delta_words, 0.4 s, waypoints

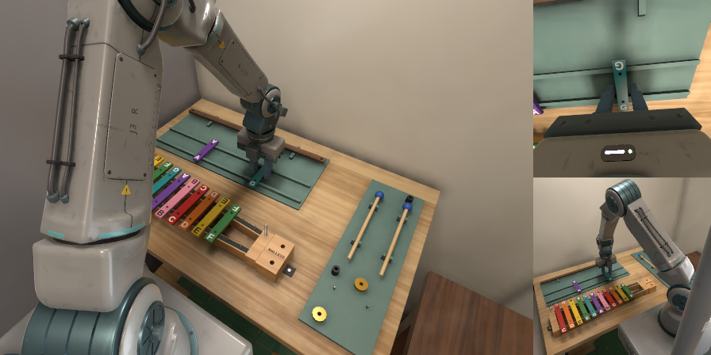R -11 583 564, 0 100 -1, 86 0 -51, 29. Camera 1436, 0 73 68, 100 -1 0

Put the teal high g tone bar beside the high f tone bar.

R down 10 tipaway 0 close 16
